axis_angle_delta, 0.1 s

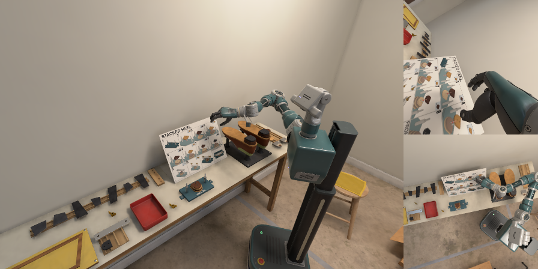R 525 -178 288, 64 -16 -75, 74 41 54, 58, tips 15 10 124, 24 83 125, 6 83 125, -10 40 66, -22 39 60. Base. Camera 340 989 937, 20 -82 -53, -97 -24 1

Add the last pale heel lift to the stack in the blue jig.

position: -1.7 -6.6 2.0; rotation: -0.55 -0.76 0.34 8.7; gripper: 5.8; thumb: 0.0 -0.1 0.0; index: 0.0 0.0 0.0; middle: 0.0 0.0 0.0; ring: 0.0 0.0 0.0; little: 0.0 0.0 0.0
base: 0.0 0.0 0.0
